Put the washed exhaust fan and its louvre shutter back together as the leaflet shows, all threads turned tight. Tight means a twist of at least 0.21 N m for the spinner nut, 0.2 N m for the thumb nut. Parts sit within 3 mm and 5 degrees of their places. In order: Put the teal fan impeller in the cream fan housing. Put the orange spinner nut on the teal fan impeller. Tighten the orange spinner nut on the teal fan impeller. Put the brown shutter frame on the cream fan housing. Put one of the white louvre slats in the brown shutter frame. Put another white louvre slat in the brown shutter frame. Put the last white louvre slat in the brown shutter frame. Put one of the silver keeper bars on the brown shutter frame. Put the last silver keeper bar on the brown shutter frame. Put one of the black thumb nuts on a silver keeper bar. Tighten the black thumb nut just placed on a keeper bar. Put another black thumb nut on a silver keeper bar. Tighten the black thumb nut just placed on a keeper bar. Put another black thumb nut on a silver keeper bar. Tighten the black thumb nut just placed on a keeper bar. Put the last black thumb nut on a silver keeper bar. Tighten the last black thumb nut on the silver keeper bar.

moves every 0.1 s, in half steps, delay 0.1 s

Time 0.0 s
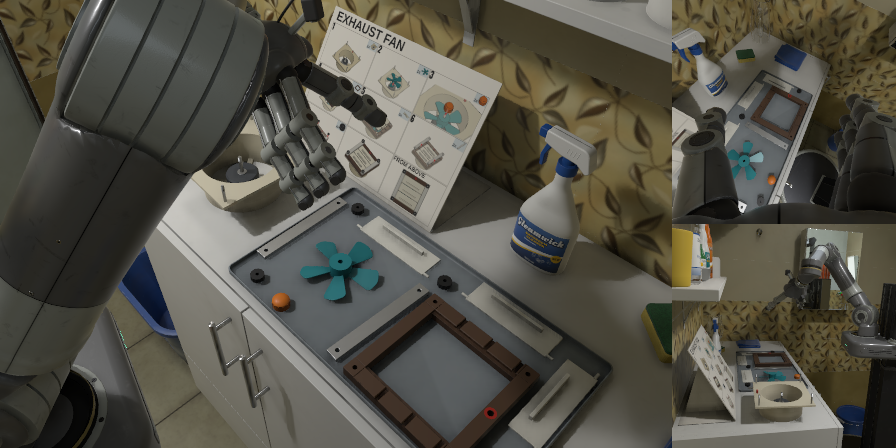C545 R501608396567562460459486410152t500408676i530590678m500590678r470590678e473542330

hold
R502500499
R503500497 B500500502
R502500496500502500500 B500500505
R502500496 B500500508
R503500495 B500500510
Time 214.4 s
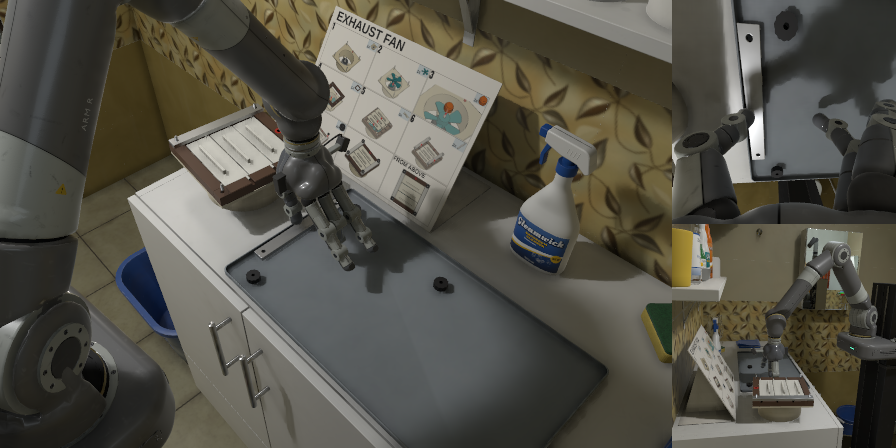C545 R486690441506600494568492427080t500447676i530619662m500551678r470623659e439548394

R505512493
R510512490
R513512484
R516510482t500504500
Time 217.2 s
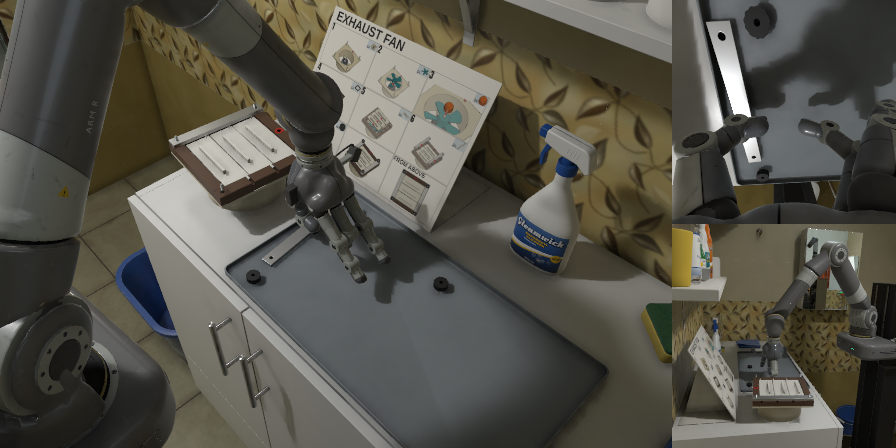C545 R491691436506600494568492427037t500467660i530620661m500527660r470621660e442548393

R492506509i500504497
R492506509501500502500t500502499
R492504506
R495502504
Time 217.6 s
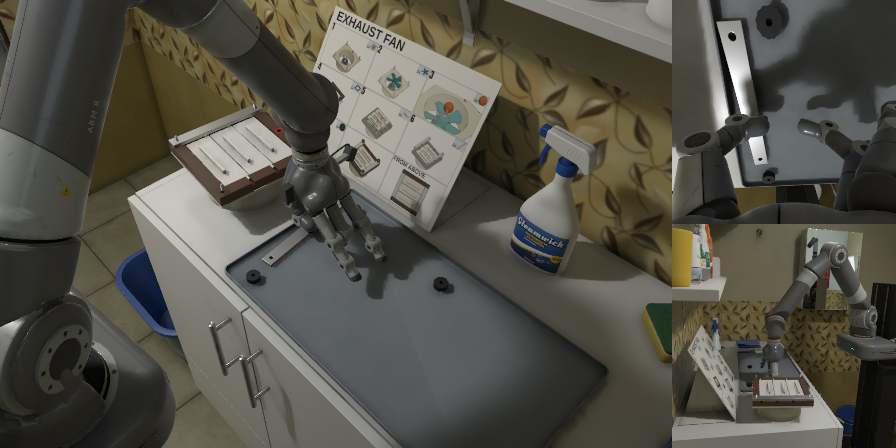C545 R489693438505600495568493427034t500470658i530624657m500527660r470622660e442548394

hold
hold
hold
R507494502500498500500t500496500m500505500
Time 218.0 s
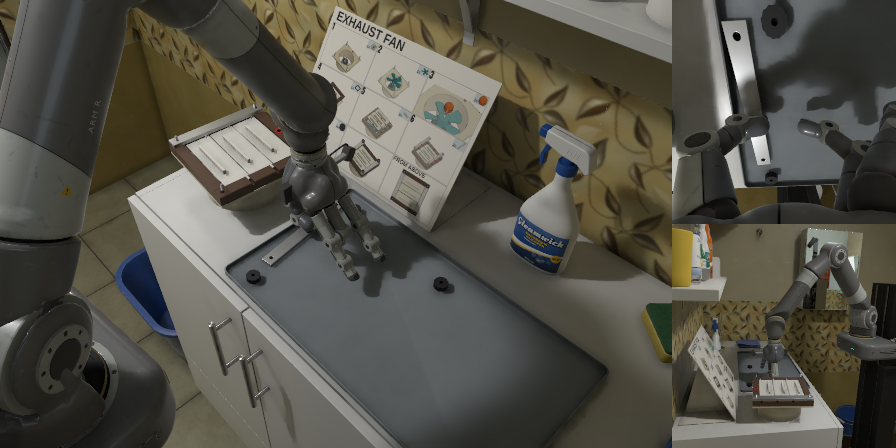C545 R488693438505600495568493427034t500470658i530625657m500527660r470622660e441548395

R511488507500496500500t500491504m500513509
R513482510500496500500t500486514m500515516
R516480513499496498500t500481517m500514514
R520476515499494498500t500486513m500510509
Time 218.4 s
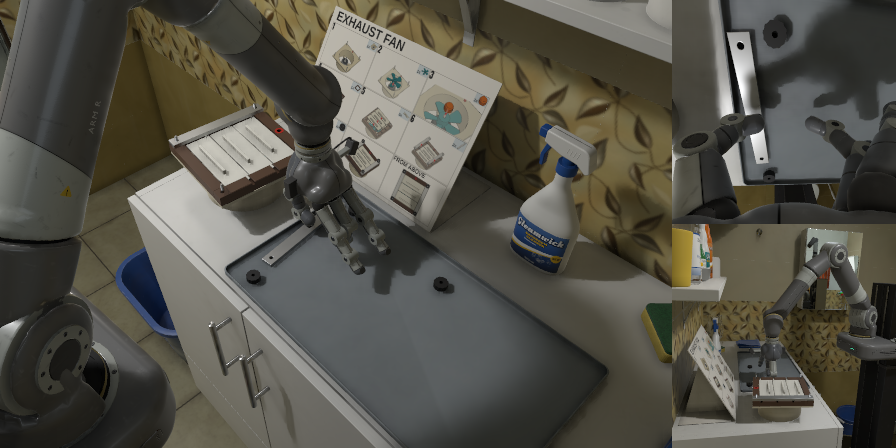C545 R491690440505600495570493429058t500460666i530625657m500541672r470622660e442548394

R520476515499494498500m500507504
R519476513499494498500t500497502
R516478513499494498500
R516480513499496498500t500500499
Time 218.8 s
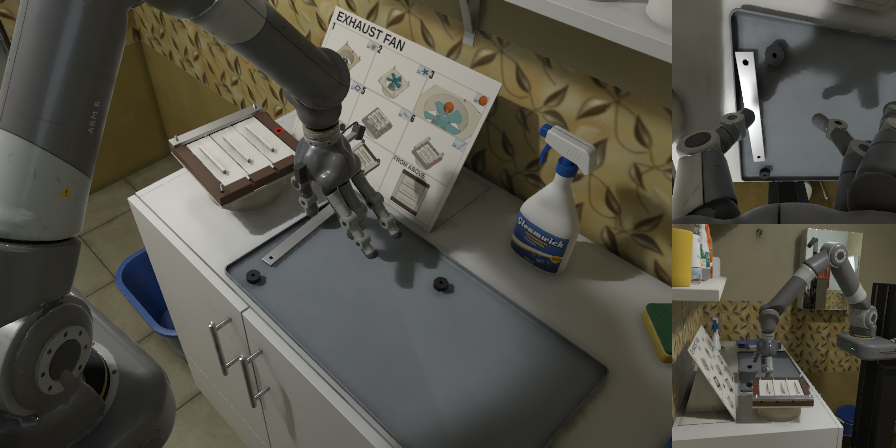C545 R495684443507600494573491433079t500448676i530625657m500550678r470622660e442548394

R513484510499496498500
R512486508500496500500
R509488508
R508490507500498500500
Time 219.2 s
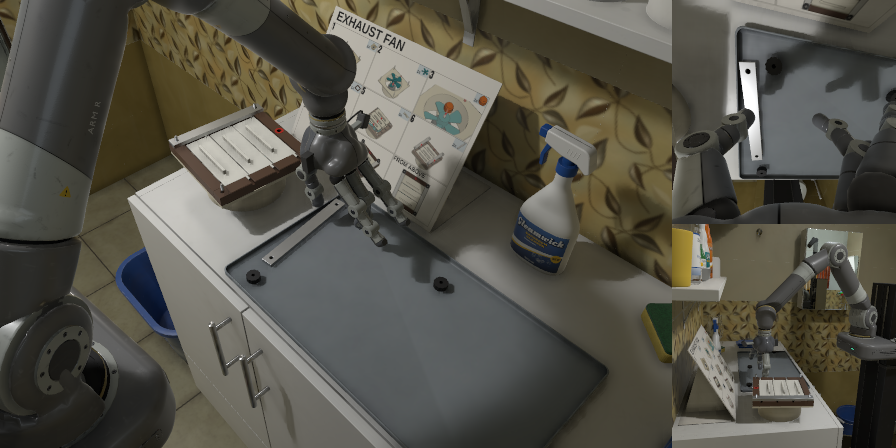C545 R498681445507600494575490434079t500448676i530625657m500550678r470622660e443548393

R507492505
R504496502499498498500
hold
R498500501
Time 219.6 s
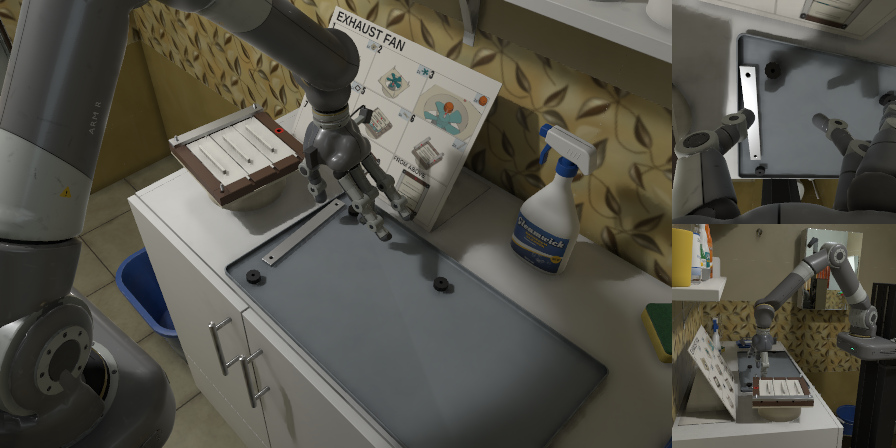C545 R499680446508599493576489436079t500447676i530625657m500550678r470622660e443548394

hold
R503500503
R519508521
R537518542
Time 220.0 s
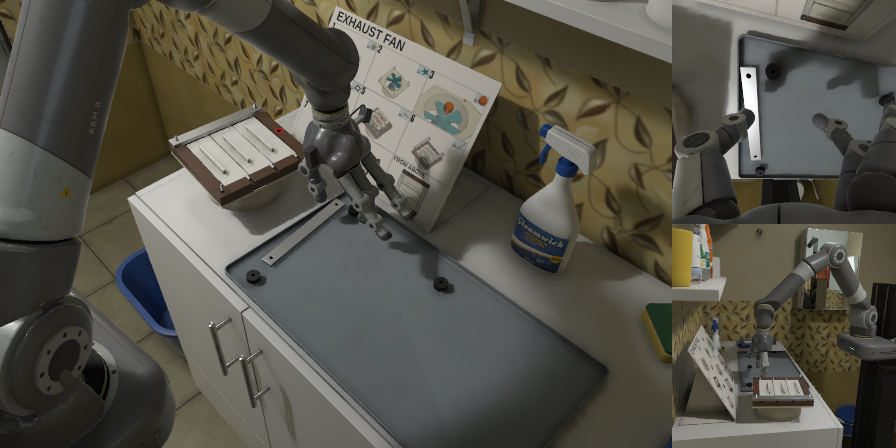C545 R500680448508599493576489436079t500447676i530625657m500550678r470622660e443550395

R548526556
R548528556
R534530539501500502500
R518532522
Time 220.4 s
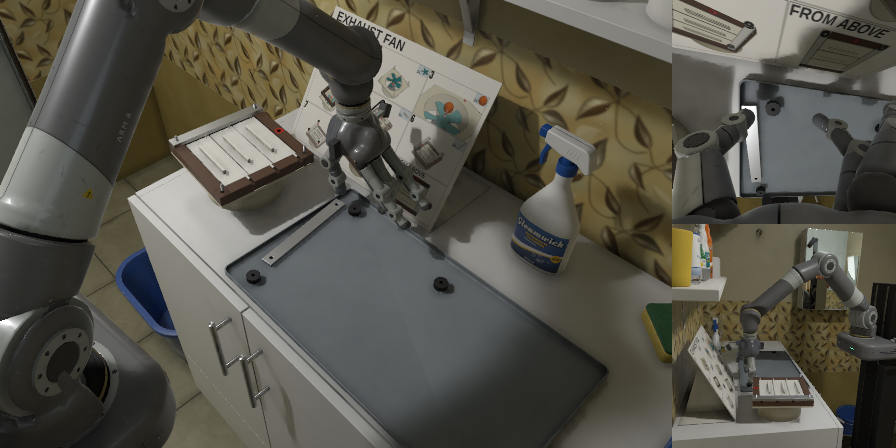C545 R510686459507599493576490436079t500447676i530625657m500550678r470622660e450561404

R509528508
R501522502
R500514500
R499510498
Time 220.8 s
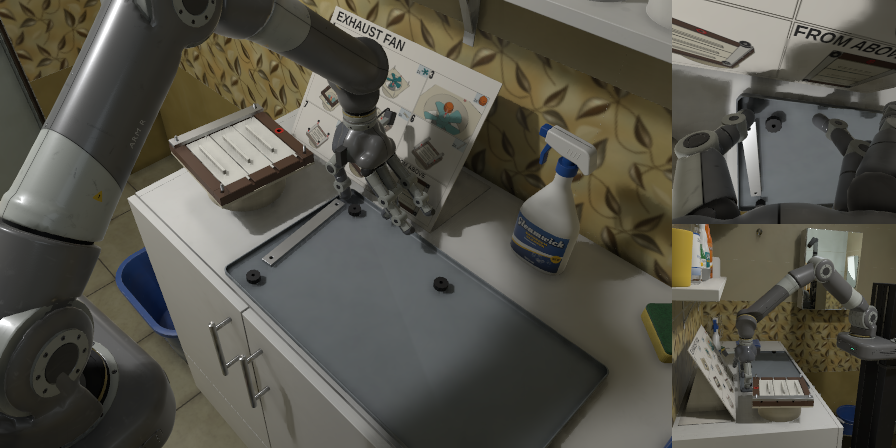C545 R511691460507600493576490436079t500447676i530625657m500550678r470622660e452564405

R496506495
R494502492
R493502488
R492502483
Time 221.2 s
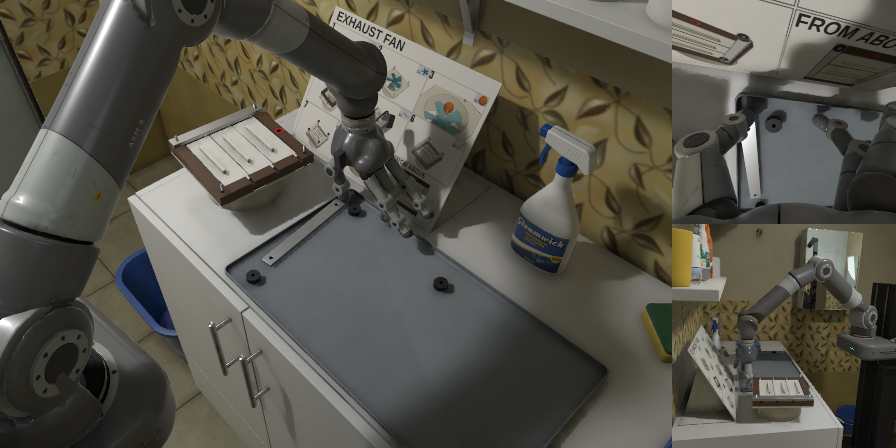C545 R510692459507600494576490435079t500447676i530625657m500550678r470622660e452564405

R493502482
R495502481
R494502479
R492502481
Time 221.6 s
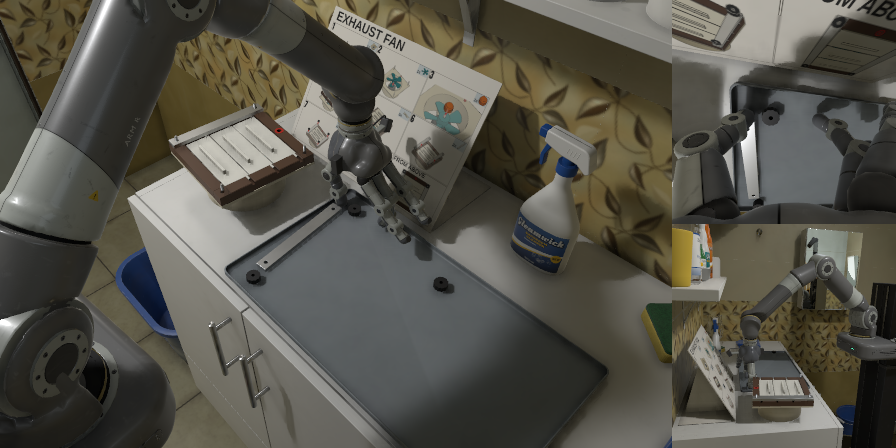C545 R508692455507600494576491435080t500447676i530625657m500550678r470622660e451561403

R493502482
R493500482
R493498482
R496494485
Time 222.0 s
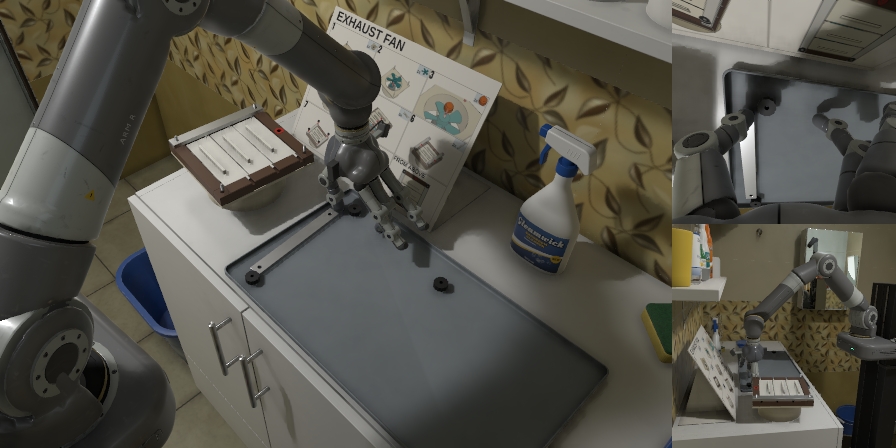C545 R507692451507600494576491435080t500447676i530625657m500550678r470622660e450559401

R501484494499500498500
R503474500
R503470503
R503472503
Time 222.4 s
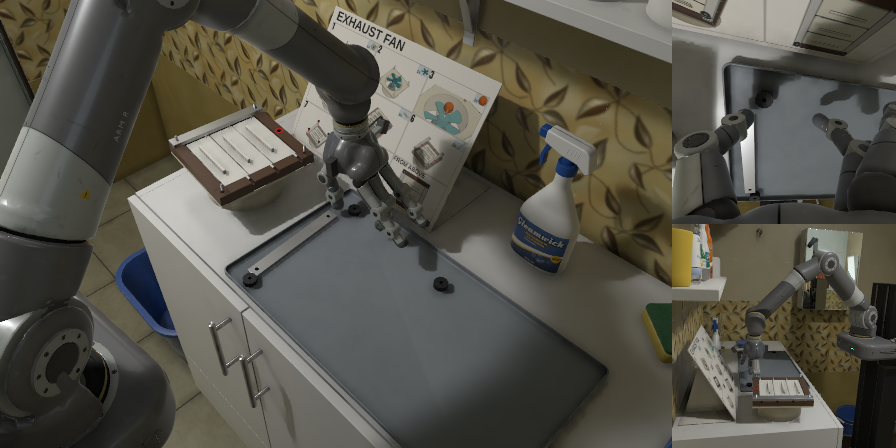C545 R507687451508599493576490435080t500447676i530625657m500550678r470622660e448556400

R501482502
hold
hold
hold
R478498482
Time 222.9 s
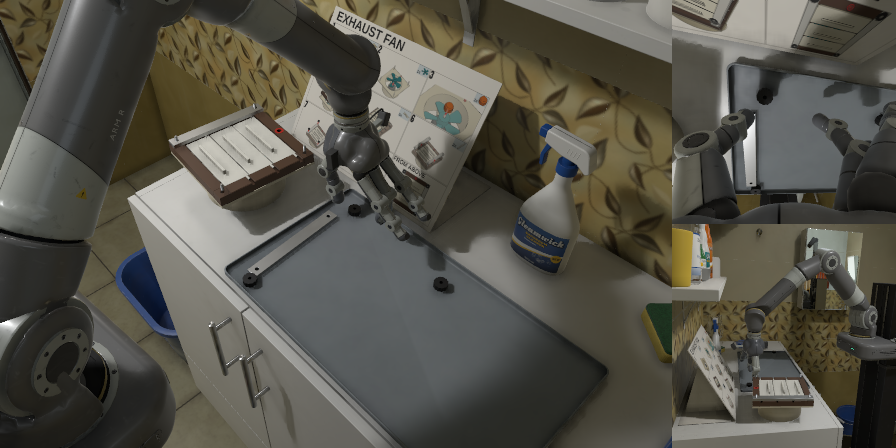C545 R507685451508599493576490435080t500447676i530625657m500550678r470622660e448555399

R454496462e480466472
R439492449
R431490443
R435492445
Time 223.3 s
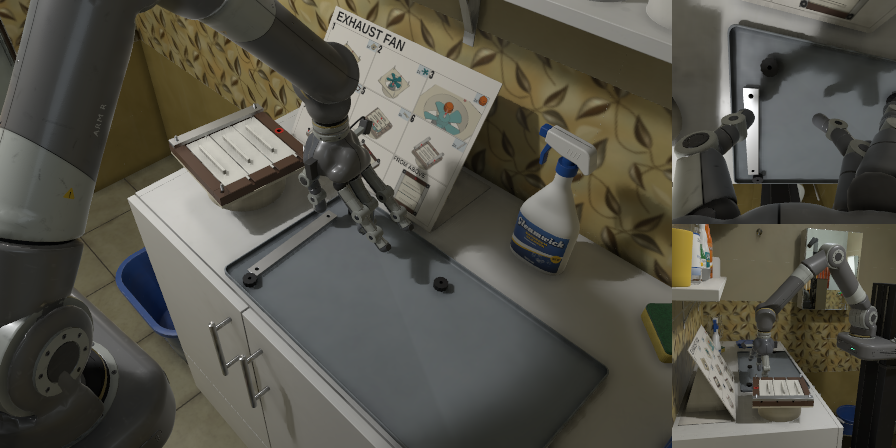C545 R495684441508599494576490435080t500447676i530625657m500550678r470622660e442546392

R444494453
R458496464
R470498475
R484498487
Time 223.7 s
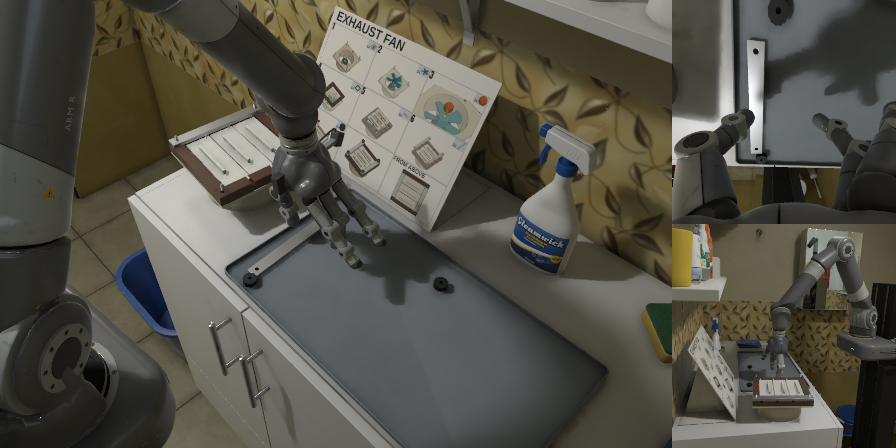C545 R485682433508599494576490435080t500447676i530625657m500550678r470622660e436541386

hold
R500500500
hold
R500502500
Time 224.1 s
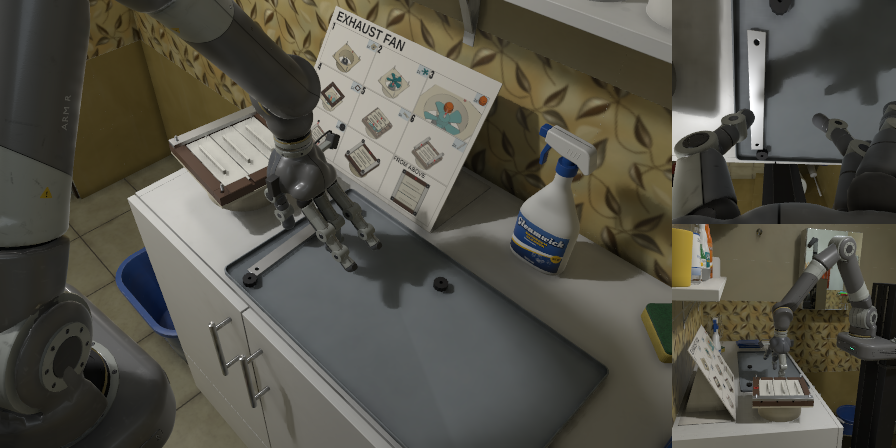C545 R484682432508599493576490435080t500447676i530625657m500550678r470622660e436541386

R500514500500506500500
R500528497500510500500
R500530497500508500500
R500524500
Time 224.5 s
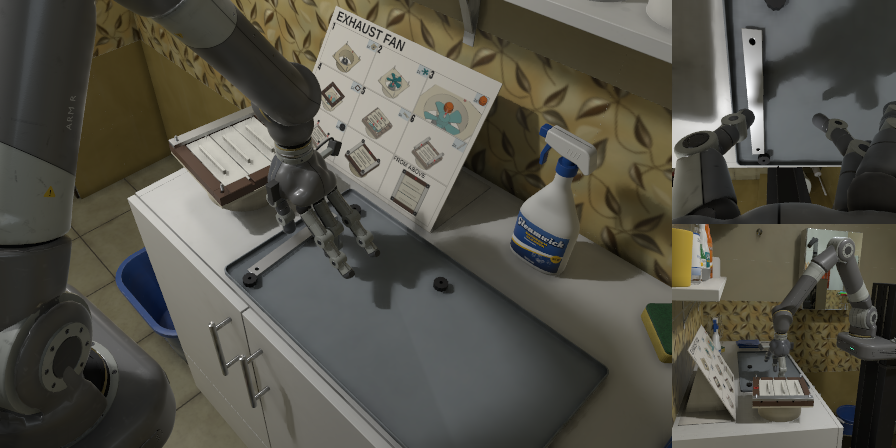C545 R484687432507599493572490432080t500447676i530625657m500550678r470622660e437543389

R500516500
R500510500
R500506500
R502504499
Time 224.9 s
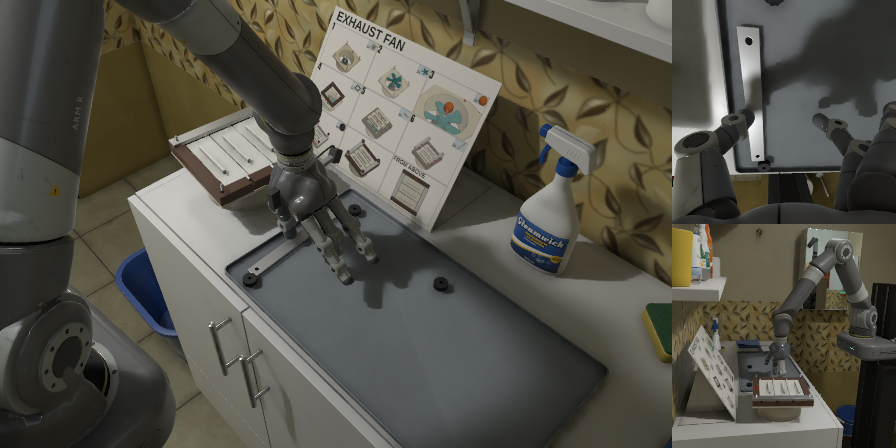C545 R484690432507599493572490431080t500447676i530625657m500550678r470622660e438544391

R502504499
hold
R500502497
R502504496
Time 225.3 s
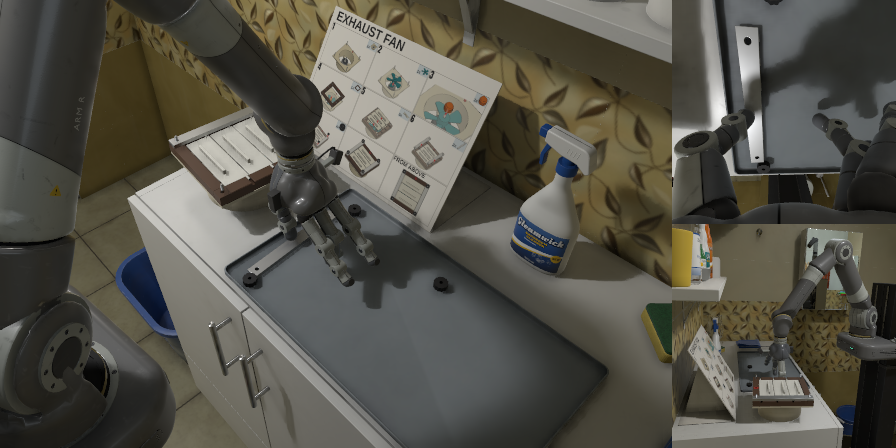C545 R485690431507599493572490431080t500447676i530625657m500550678r470622660e438544391

R503504497
R505502496
R508502494
R510502490
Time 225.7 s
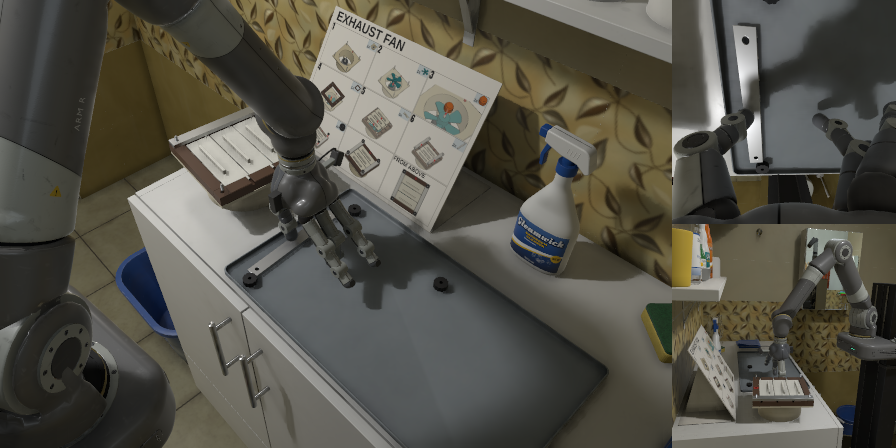C545 R485691431507600493572490431081t500446676i530625657m500550678r470622660e439544390

R513502487t500502500
R513502487
R513502487t500503500
R514502486
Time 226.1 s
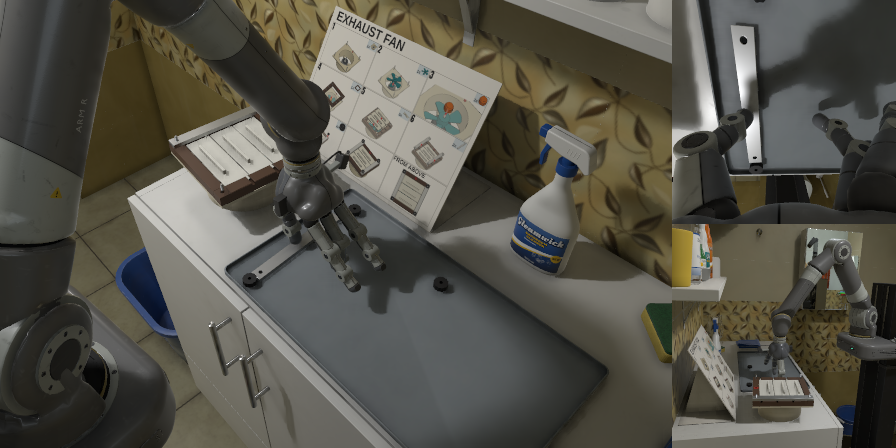C545 R488691428507600493572490431081t500446676i530625657m500550678r470622660e440544389

R514502486t500503500
R513500487t500504500
R508496494
R502492499
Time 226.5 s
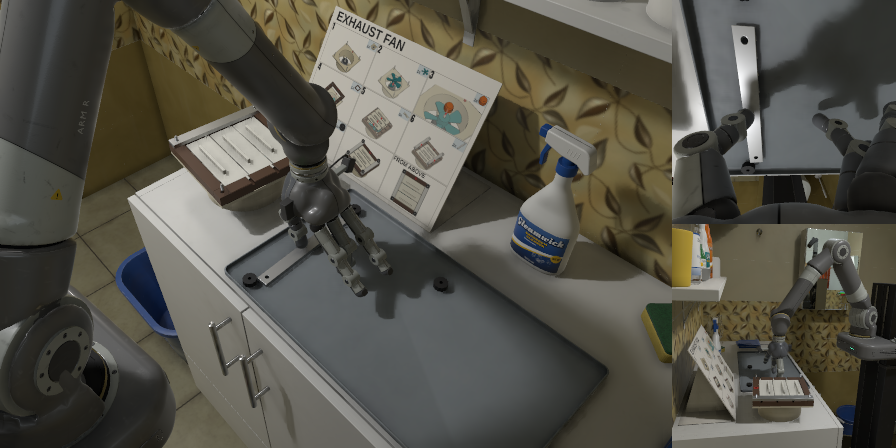C545 R490690426507600493572490431079t500448676i530625657m500550678r470622660e441544388

R498490501
R497490503t500499500
R494494505
R492500509t500504497m500496499r500503497
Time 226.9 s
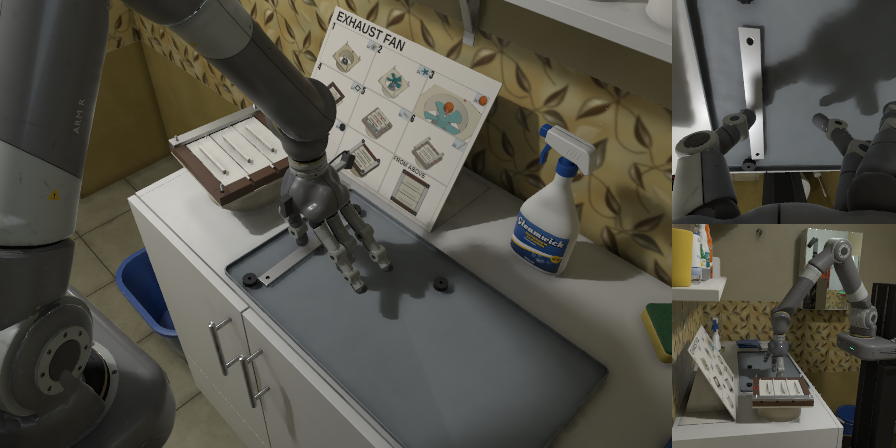C545 R489688427507599493572490431078t500449676i530625657m500550678r470622660e440543388

R490504510501500502500t500510490m500488488
R491504508t500512486m500488487
R492504506t500512485m500487485
R491506508501500502500t500510489m500489491
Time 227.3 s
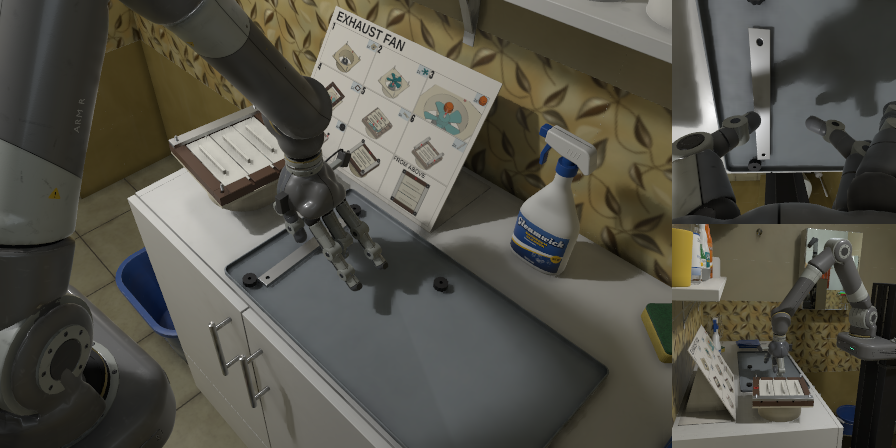C545 R487689429507600493572491431053t500460664i530625657m500536665r470621660e439543389

R490506510t500507494m500491495
R492506509m500498498
R490504510501500502500t500502500m500498500
R490504510t500502501
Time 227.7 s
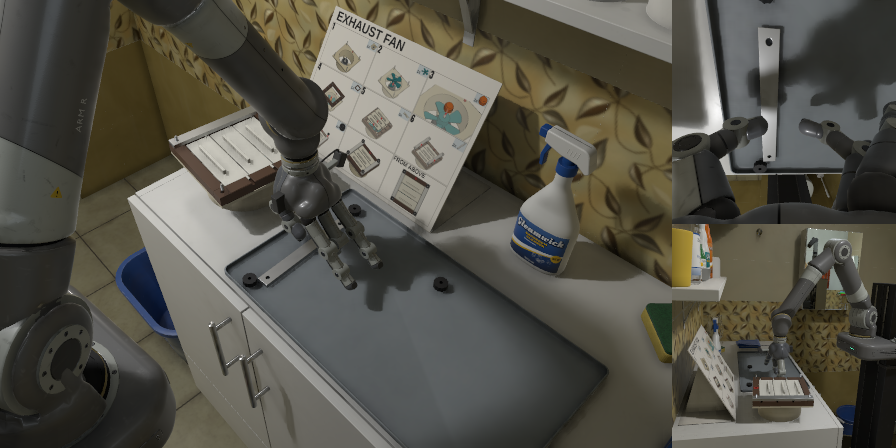C545 R485690430506600494572491431037t500468656i530625657m500529660r470621660e439544390

R492506509t500493507i500499501m500495499r500503497
R491506508t500502501i500501500m500499500r500505496
R491504508501500502500
R491504508
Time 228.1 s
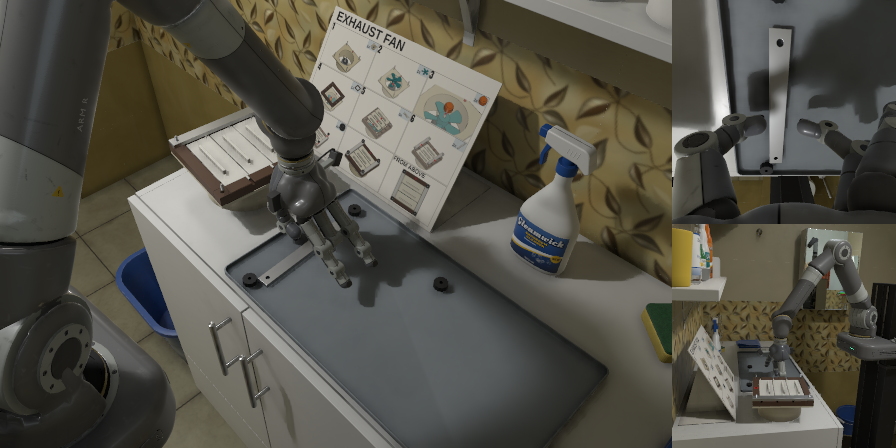C545 R483692433505600495572493431036t500468659i530626656m500527660r470623658e439545391

Ri500499501r500501499
R498502501
hold
hold
R500514500
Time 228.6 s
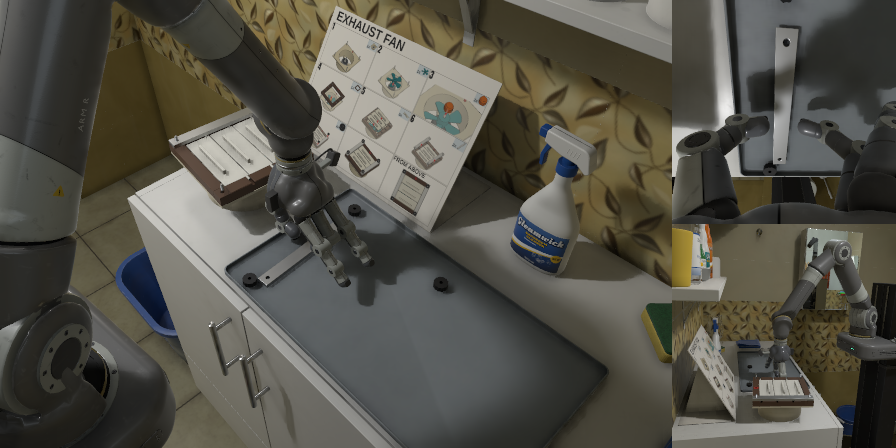C545 R482692433505600495572493431034t500470658i530624657m500527660r470625657e439545391

R500528500500502500500
R500526500
R500516500
R499510498
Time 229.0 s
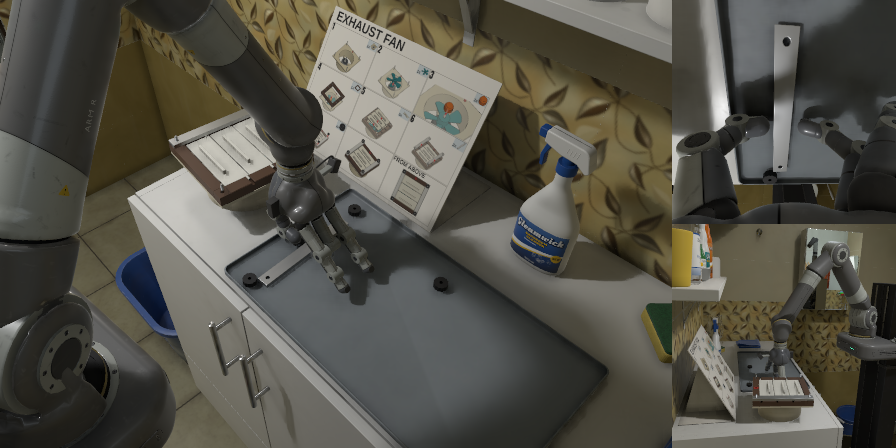C545 R483697434505600495572493430034t500470658i530624657m500527660r470625657e440548394

R499506498
R500504500
hold
hold
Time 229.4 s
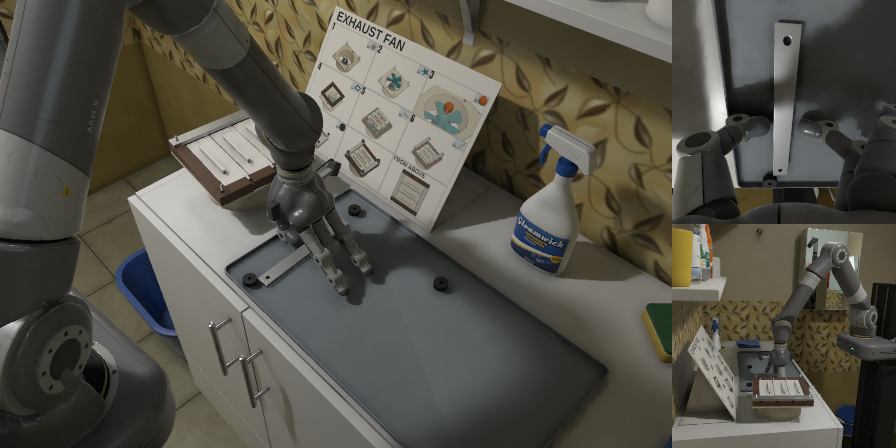C545 R482698433504600495572493430033t500471657i530624657m500527660r470625657e441548394

Rt500503501m500496500
Rt500504500m500495500
Rm500495500
Rt500504500m500495500
Rm500495500
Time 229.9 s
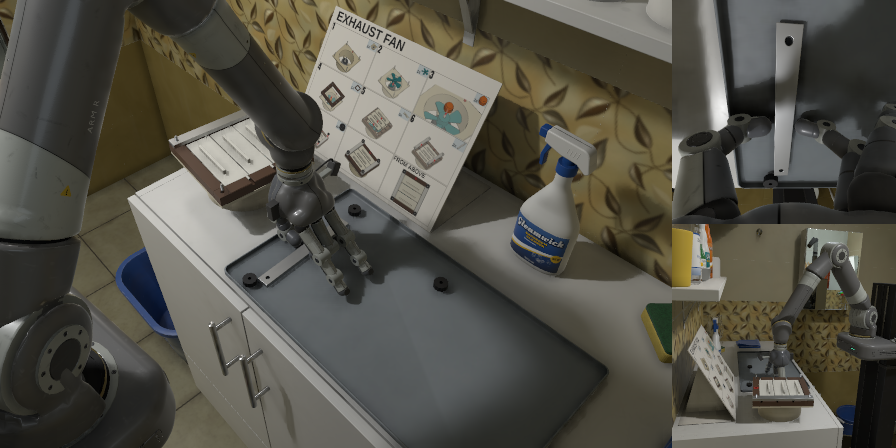C545 R482698434505600495572493431026t500473657i530624657m500523660r470625657e441548394

Rm500495500
Rt500503500m500499500
Rt500504500m500501500
Rt500504500
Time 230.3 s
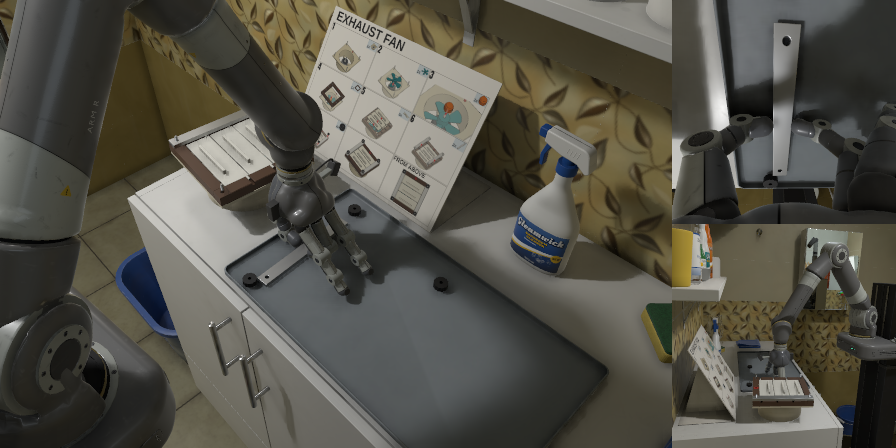C545 R482698434505600495572493431021t500476658i530624657m500520660r470625657e441548394

Rt500499500m500498499
Rt500501499i500499501m500495498r500497502
Rt500501499i500496504m500494498r500494505
R500502497t500502499i500494505m500495498r500493506
R500494497t500503500i500493505r500492506
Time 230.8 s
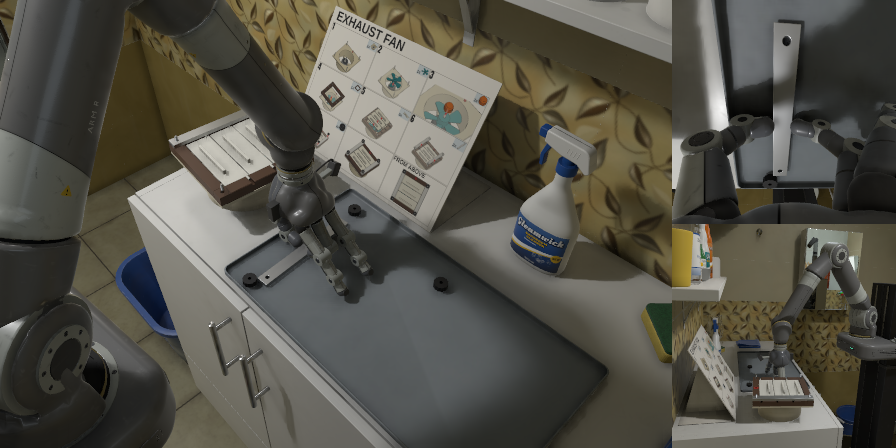C545 R482698433505600495572493430018t500476657i530621660m500518659r470620661e441548395

R500486497i500495504r500492506
R500482500t500503499i500493505r500493505
R500480500t500504498i500492506m500496499r500493505
R500474500i500492505m500495499r500493505
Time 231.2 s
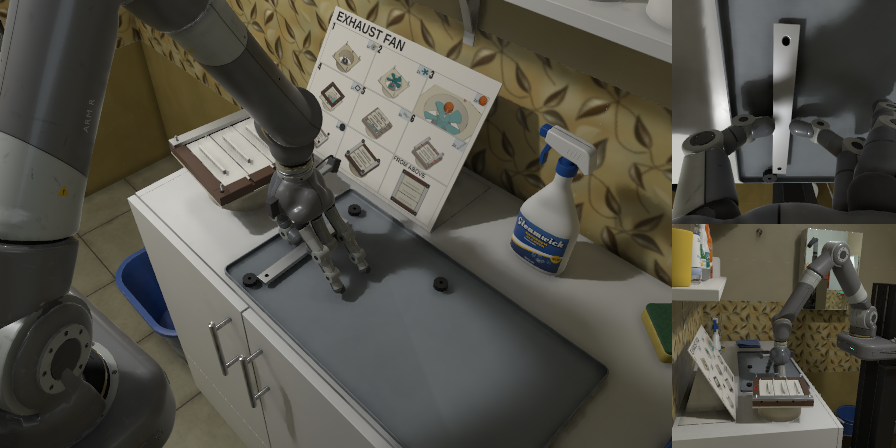C545 R482694433505600495572493430017t500477658i530613666m500517659r470611667e439546393

R500466500t500505498i500492505m500494498r500493504
R500464500i500493504m500492497r500494504
R502472499t500505498i500492505r500494503
R503484500500500500500i500492504r500494503
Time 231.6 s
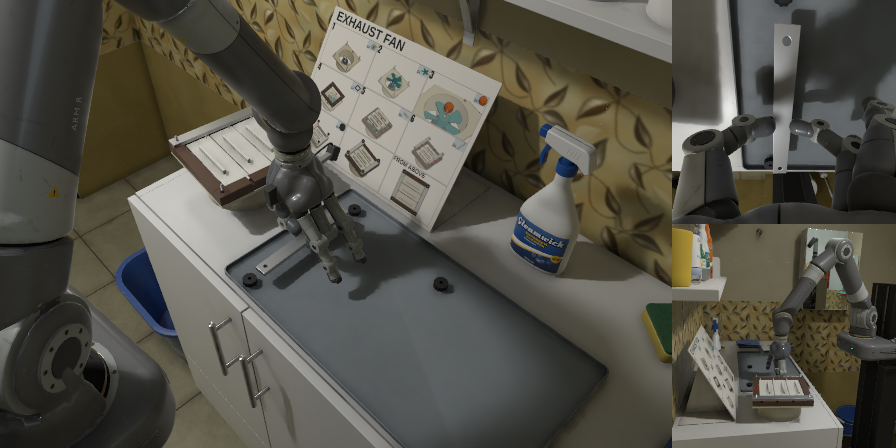C545 R482687433505600495572493430016t500477658i530604672m500517660r470604672e437543389

Ri500493504
Rt500506498m500492496r500495502
Ri500496502r500495502
R497498503
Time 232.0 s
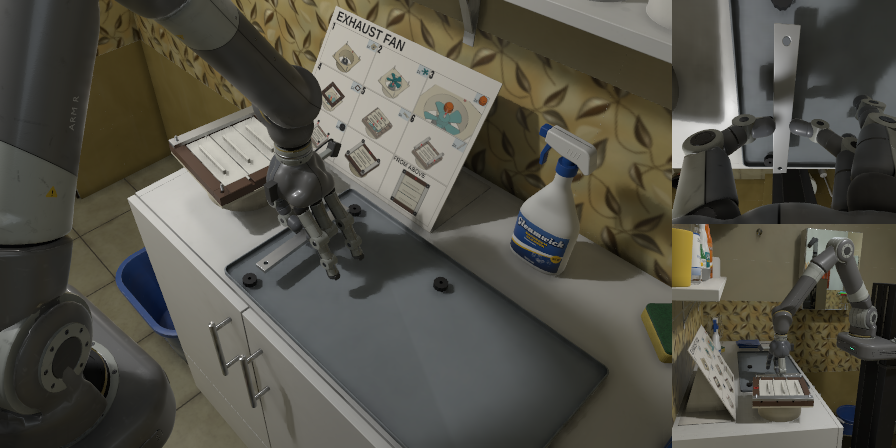C545 R483687433505600495572493431016t500477658i530597675m500517660r470597675e437543388

R488484517500504500500
R479468535500506500500
R471454550500508500500
R465448559500508500500
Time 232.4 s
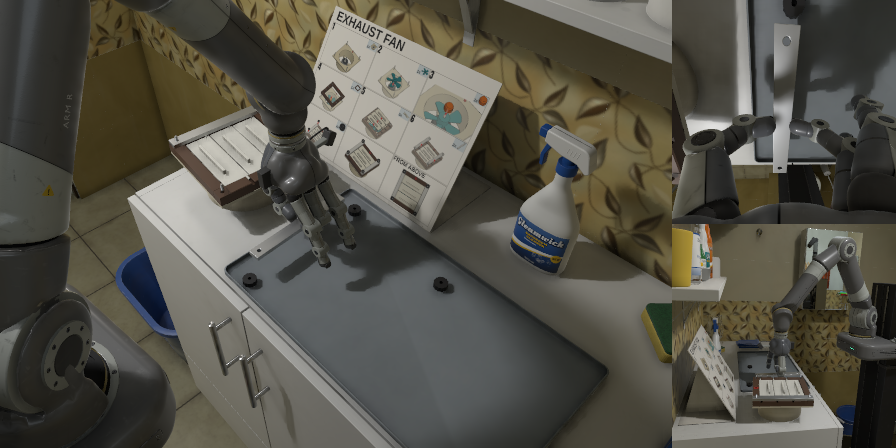C545 R479682438505600495569493428016t500477658i530595676m500517660r470595676e435542388

R463444563500510500500
R464446560500510500500
R467454555500508500500
R472464545501508502500
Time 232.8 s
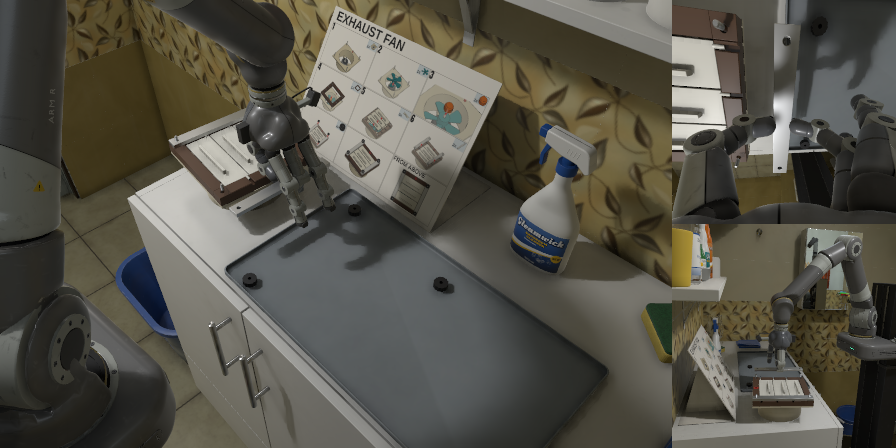C545 R471669453505600495563493423016t500477658i530595676m500517660r470595676e427541389

R479478535501506502500
R486490524e501504507
R493498513500502500500e504504505
hold
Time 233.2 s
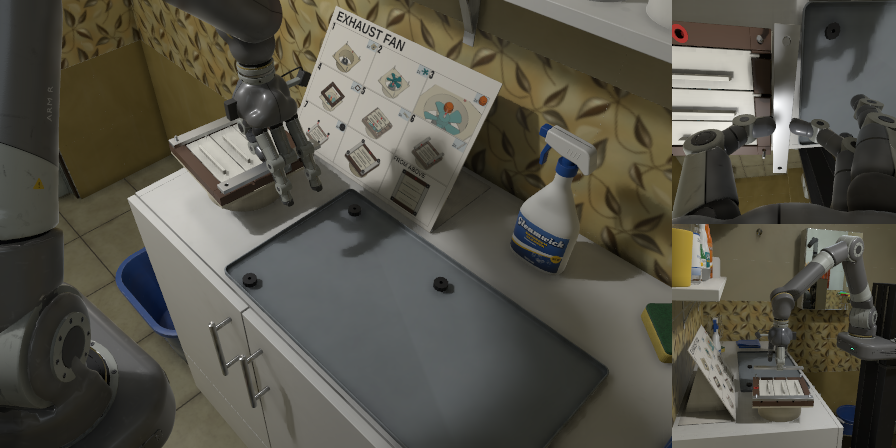C545 R467666459504600495561493421016t500477658i530595676m500517660r470595676e426541390

hold
R499498498
hold
hold
R493500511501500502500
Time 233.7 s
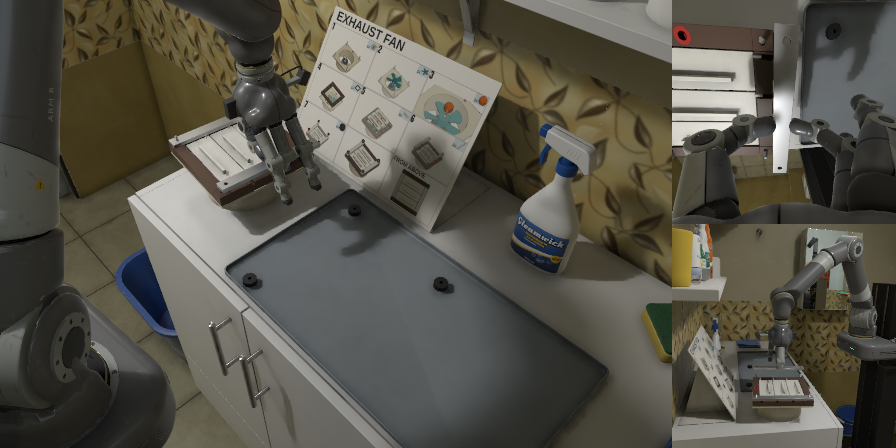C545 R467666459504600495560494421016t500477658i530595676m500517660r470595676e427541390

R486502521
R482504525501498502500
R482504522
R489506512
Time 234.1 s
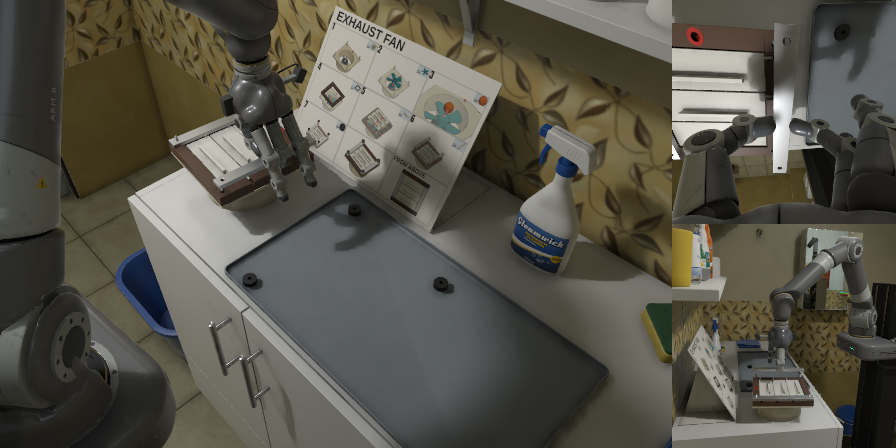C545 R464666463503600496561495421016t500477658i530595676m500517660r470595676e426543392

R497510503
R500510500
R500508500
R500508500
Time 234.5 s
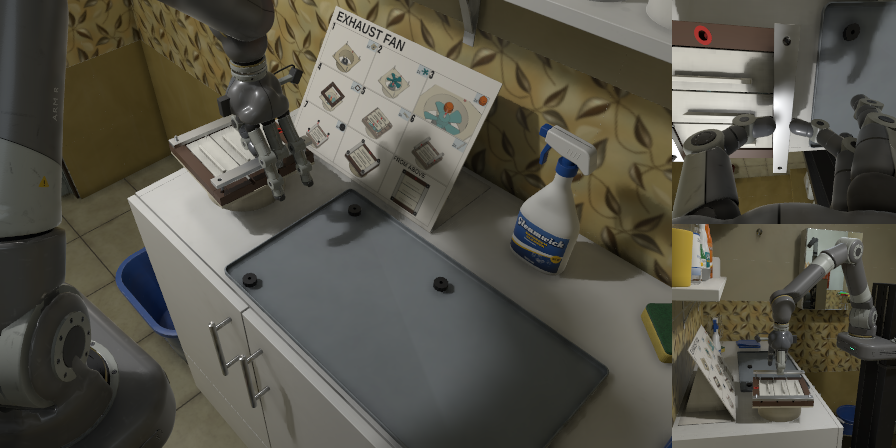C545 R463669464503600496561495421016t500477658i530595676m500517660r470595676e426544393

R500508500
R500510500
R499514498
R499514498
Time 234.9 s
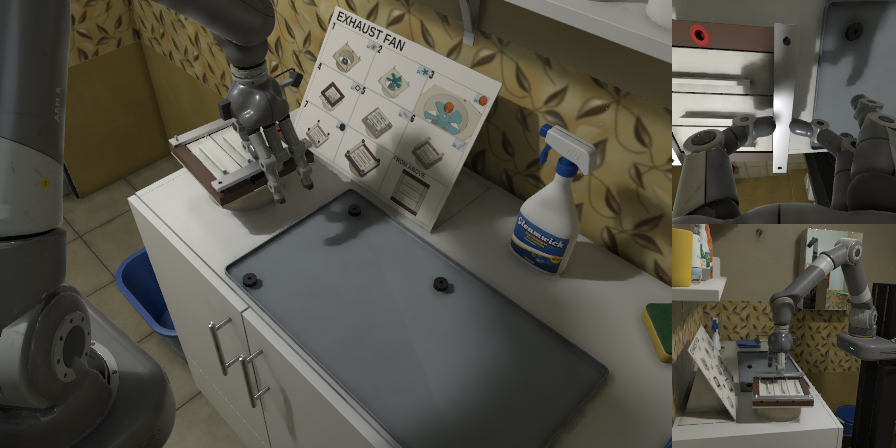C545 R463671464503600496561495421016t500478658i530595676m500517660r470595676e426545394

R500512500
R500510500
R499506498
hold
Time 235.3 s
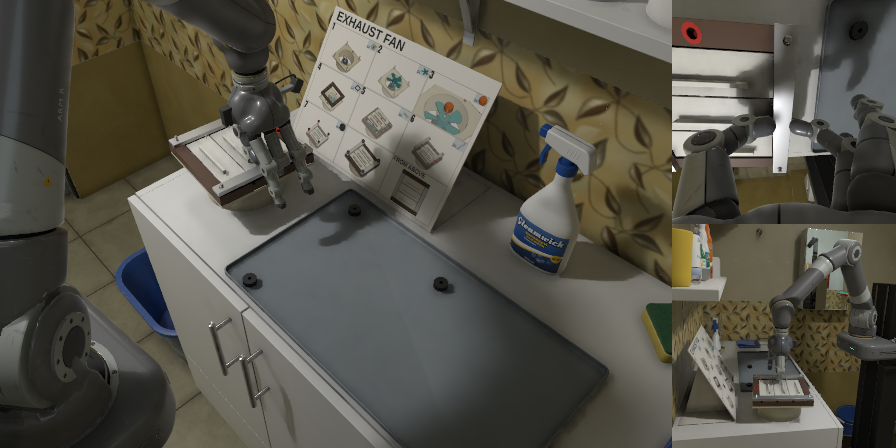C545 R463673464503600496561495421016t500477658i530595676m500517660r470595676e426546395

hold
R500500500t500504497i500499500m500494497
Rt500502499m500498499
Rt500499500i500501500m500501500
Rt500497500i500501500m500502500
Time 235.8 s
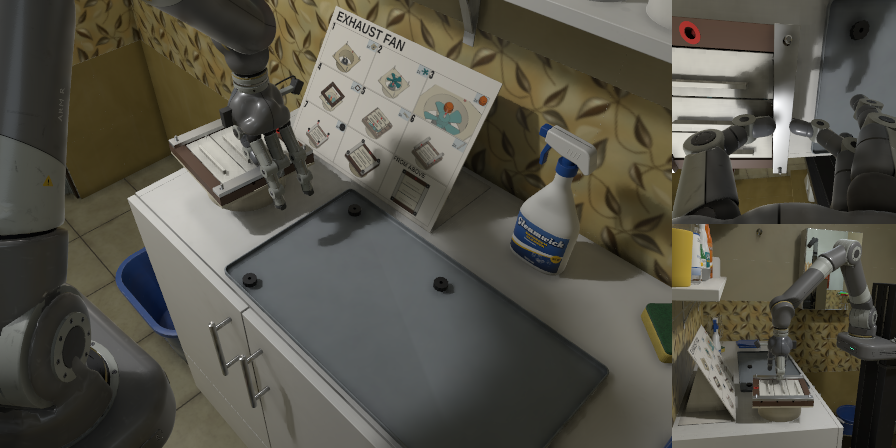C545 R463674464503600496561495421016t500477658i530594676m500517660r470595676e426546396

Rt500496500m500504500
Rt500493500i500508496m500509500r500508496
Rt500496500i500517491m500507500r500516491
Ri500521487r500517491
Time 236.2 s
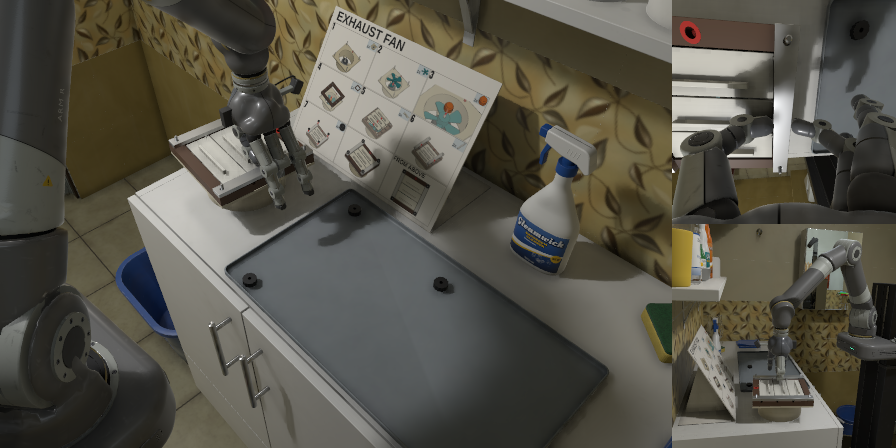C545 R463673464503600496561495421026t500473658i530599675m500522660r470598674e426546395

Ri500518487r500516490
Ri500510492r500513490
Ri500509493r500511491
Rr500508493
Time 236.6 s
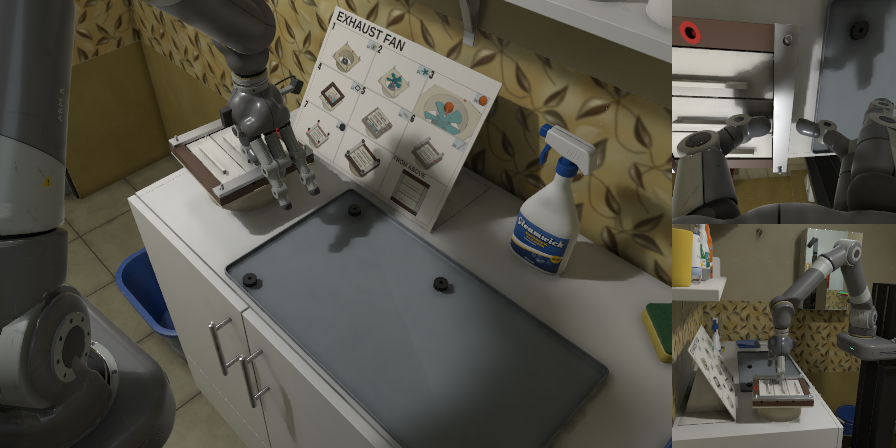C545 R463673464503600496561495421030t500472658i530615665m500525661r470616664e426546395

Rt500501500r500505496
Ri500504496
hold
R499496498
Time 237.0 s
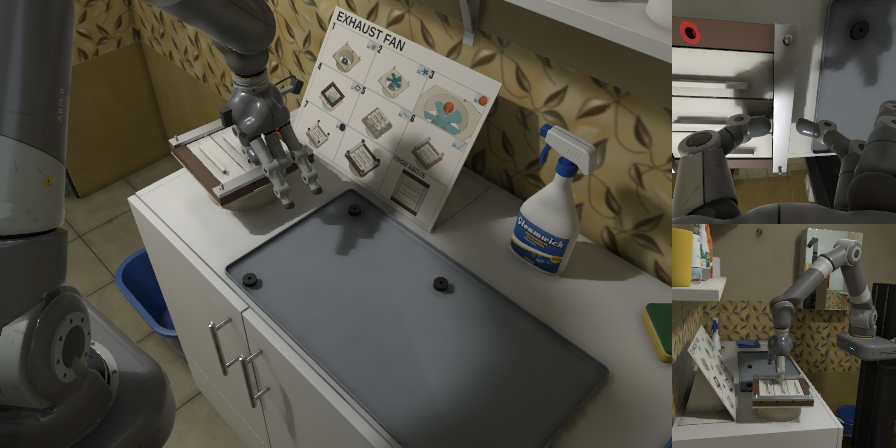C545 R463673464503600496561495421030t500472658i530623658m500525661r470624657e426546396

R499476498
R500456500
R500454500
R502464499
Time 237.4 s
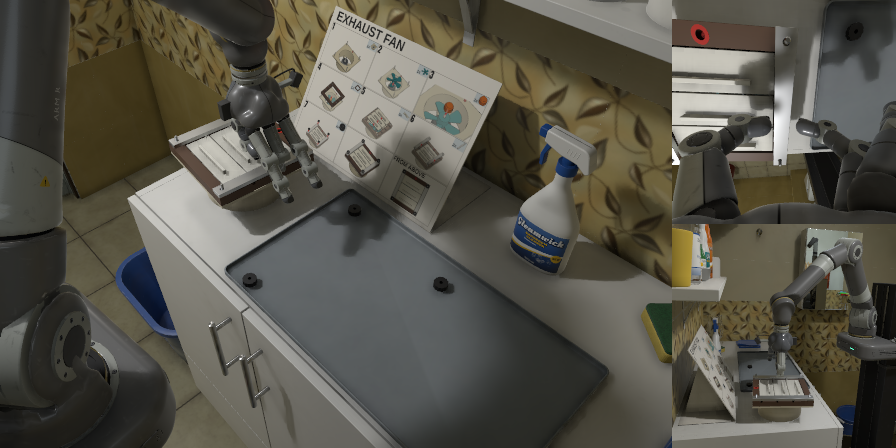C545 R463667464503600496561495421030t500472658i530625657m500525661r470624657e426543392

R502480499
R501492502
hold
hold
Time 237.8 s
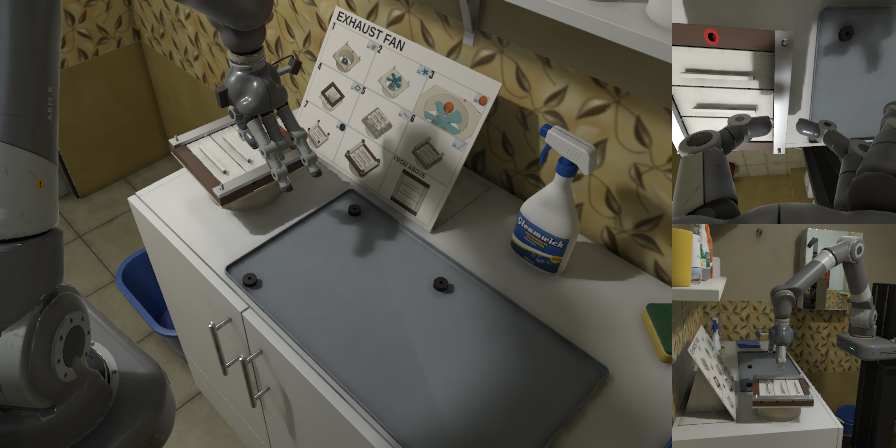C545 R463663464503600496561495421030t500472658i530625657m500525661r470624657e425542391

Rt500499500
Rt500492508m500508507
Rt500475518m500528517
Rt500454520m500550519
Rt500448512m500555510
